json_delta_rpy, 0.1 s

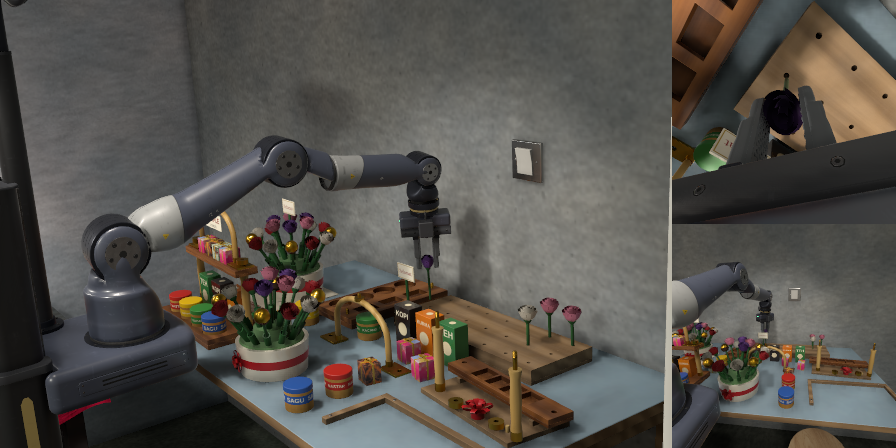R 746 -104 959, 8 6 -99, 79 -61 2, 27. Base. Camera -514 -1550 1557, 56 79 -25, 81 -59 -7

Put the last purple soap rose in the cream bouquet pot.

{"arm": {"position": {"x": -5.7, "y": -1.5, "z": 22.3}, "rotation": {"roll": -0.5, "pitch": 0.1, "yaw": -0.7}, "grip": 0.20}}
